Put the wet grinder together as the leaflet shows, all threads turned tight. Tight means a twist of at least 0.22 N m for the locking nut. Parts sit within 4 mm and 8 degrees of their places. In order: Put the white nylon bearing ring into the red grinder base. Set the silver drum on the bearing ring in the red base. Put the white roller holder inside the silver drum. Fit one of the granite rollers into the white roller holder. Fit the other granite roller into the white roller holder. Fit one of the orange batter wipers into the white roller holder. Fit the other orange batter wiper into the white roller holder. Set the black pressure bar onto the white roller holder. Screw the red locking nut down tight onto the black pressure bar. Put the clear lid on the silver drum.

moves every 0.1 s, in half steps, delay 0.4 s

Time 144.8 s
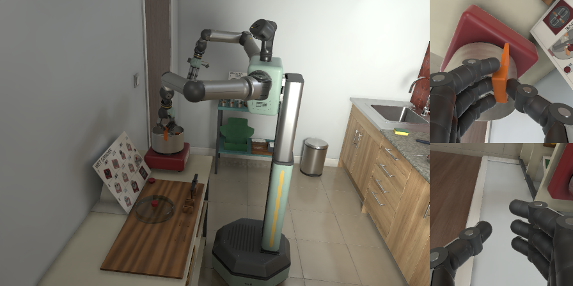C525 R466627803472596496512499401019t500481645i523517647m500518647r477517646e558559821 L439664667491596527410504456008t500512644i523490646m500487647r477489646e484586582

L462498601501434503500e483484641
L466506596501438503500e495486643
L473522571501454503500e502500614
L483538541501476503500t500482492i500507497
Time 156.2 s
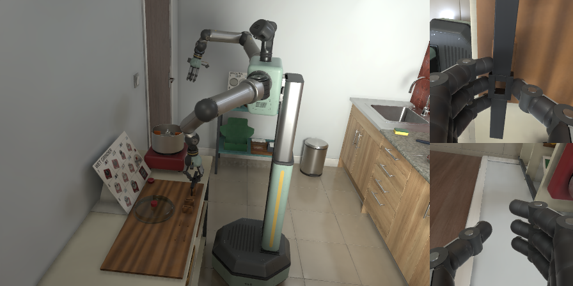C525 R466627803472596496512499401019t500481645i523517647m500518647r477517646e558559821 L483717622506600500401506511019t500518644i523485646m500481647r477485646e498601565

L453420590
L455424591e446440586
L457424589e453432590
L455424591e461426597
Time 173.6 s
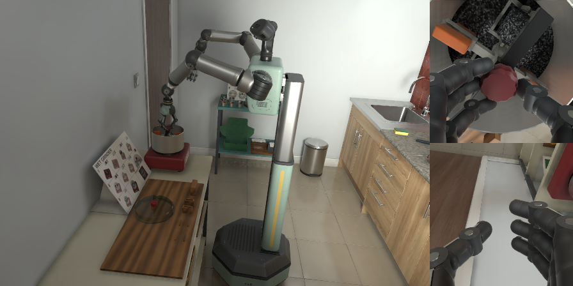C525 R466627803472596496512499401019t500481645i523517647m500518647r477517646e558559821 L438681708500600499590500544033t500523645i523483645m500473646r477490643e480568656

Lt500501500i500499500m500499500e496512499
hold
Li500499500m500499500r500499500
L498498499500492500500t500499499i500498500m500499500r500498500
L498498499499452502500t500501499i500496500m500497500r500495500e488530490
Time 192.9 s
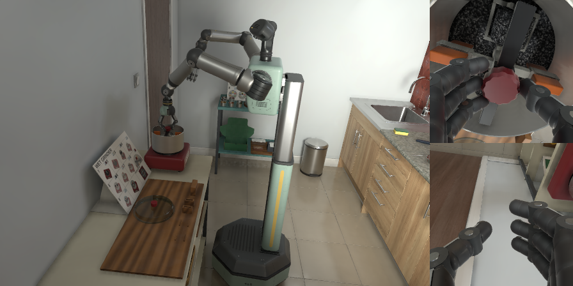C525 R466627803472596496512499401019t500481645i523517647m500518647r477517646e558559821 L438682708499600500599501516036t500527646i523479646m500473647r477481646e482566659

L503500499500386500500t500506499e475558471
L503498497500384500500t500503499m500499500e480556477
L503498497500384500500t500499500m500501500
L503498497500386500500t500499500
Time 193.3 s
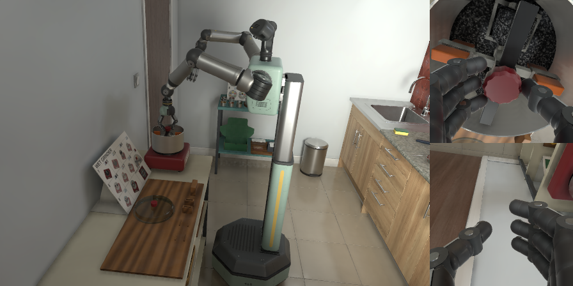C525 R466627803472596496512499401019t500481645i523517647m500518647r477517646e558559821 L437682708499600500596501528043t500530646i523475646m500470647r477477646e481567657

L505500497500386500500
L504500499500384500500i500499500
L501498498499384502500
L501498498499386502500
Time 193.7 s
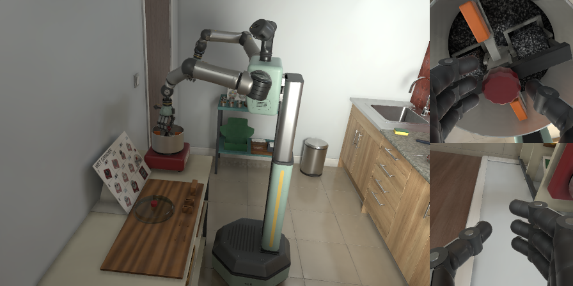C525 R466627803472596496512499401019t500481645i523517647m500518647r477517646e558559821 L437682708500600500541500591051t500535645i523468646m500466646r477468646e476578650

L503500497502386501500e500518500
L503500497502384501500e503510505
L501496496500384500500e500500506
L503496497500384500500e500500506
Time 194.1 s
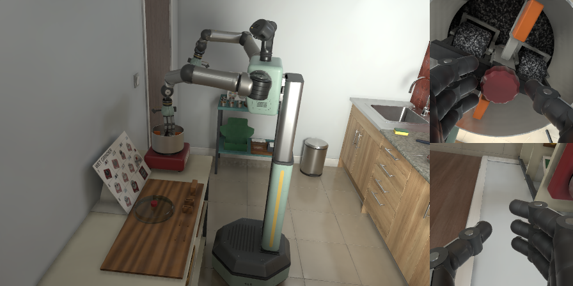C525 R466627803472596496512499401019t500481645i523517647m500518647r477517646e558559821 L437682708500600500457500590050t500534645i523468646m500467646r477468646e475585648

L503498497500386500500e500500506
L503498497500384500500e500500506
L501500496500384500500e503506509
L504500495500386500500e501506504
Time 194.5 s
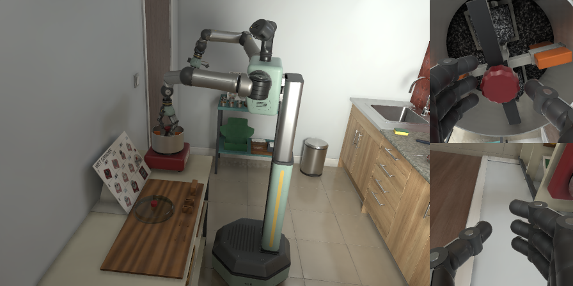C525 R466627803472596496512499401019t500481645i523517647m500518647r477517646e558559821 L437682708500600500404500526050t500534645i523468646m500467646r477468646e474587648

L504498495500382500500e501502504
L503496497499382502500e499502504
L503498497499382502500e500504506
L503498497502386501500e501504503
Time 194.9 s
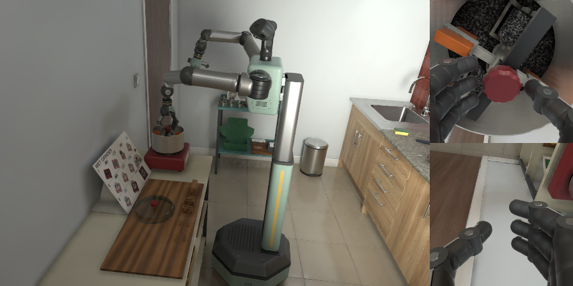C525 R466628803472596496512499401019t500481645i523517647m500518647r477517646e558559821 L437682708500600500416500445050t500534645i523467646m500467646r477468646e474587648

L503498497502386501500e503502505
L503498497500382500500t500499500i500501500m500501500r500501500e500502506
L503496497500386500500t500495500i500504500m500505500r500505500e500500506
L505500497500394500500t500492500i500508500m500508500r500508500e500506506
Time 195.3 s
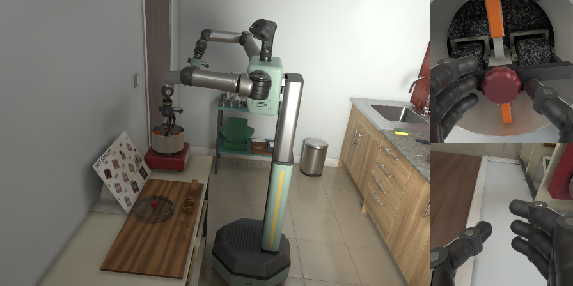C525 R466627803472596496512499401019t500481645i523517647m500518647r477517646e558559821 L437682708499600500489500401050t500534645i523467646m500467646r477468646e474587647

L505500497500430500500t500495500i500509500m500506500r500504500
Lt500495500i500504500m500505500r500504500
Lt500495500i500504500m500499500r500504500
Lt500497499i500499500m500501499r500501500
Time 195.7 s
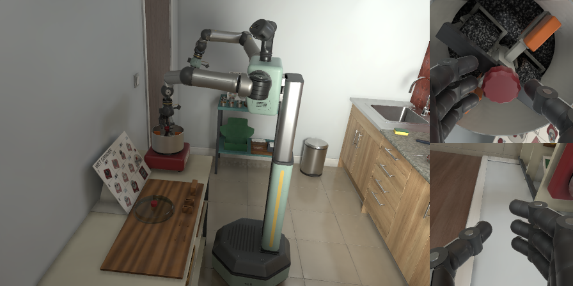C525 R466627803472596496512499401019t500481645i523517647m500518647r477517646e558559821 L437682708500600500567500426048t500534645i523468646m500468646r477469646e474587647

Lt500489497i500505499m500506499r500505499
L501498496502508501500t500479492i500510497m500513497r500509497
L501498496502546501500t500472488i500514496m500517496r500514496e504480508
L501496498500590500500m500517495
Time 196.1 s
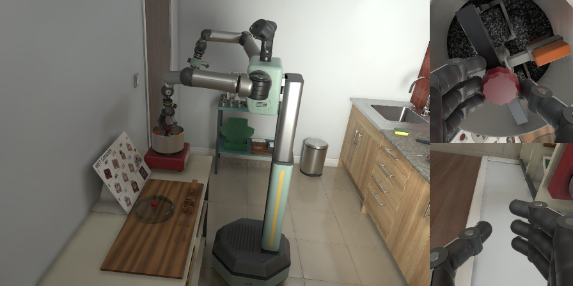C525 R466627803472596496512499401019t500481645i523517647m500518647r477517646e558559821 L438682708500600500587500450037t500527645i523475646m500473647r477475646e474587647

L498496499500612500500t500473488i500510498m500522494r500510498
L498496499500616500500i500508498m500523493
L498494499500618500500e509468519
L499494502500618500500t500473487i500506498
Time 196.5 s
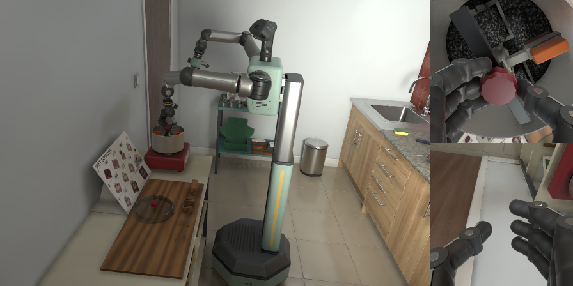C525 R466627803472596496512499401019t500481645i523517647m500518647r477517646e558560821 L438683707500600500579501439032t500522643i523484644m500473646r477483644e474586647

L499496502500618500500
L499494502500616500500
L501494503497618501500e511484524
L501496503497620501500e507494517
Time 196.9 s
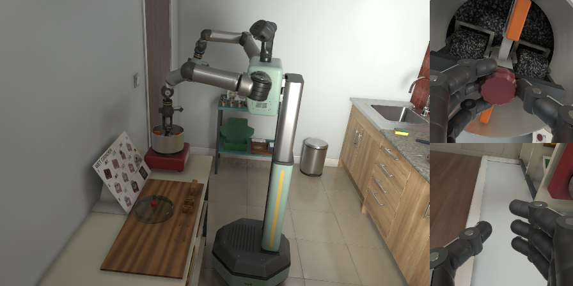C525 R466627803472596496512499401019t500481645i523517647m500518647r477517646e558559821 L438683707500600501508501400031t500522644i523487644m500473646r477485644e476579648

L503496503500616500500e503502511
L503496503500618500500e501506509
L506496502499618502500e501506509
L506496502499618502500e502504507
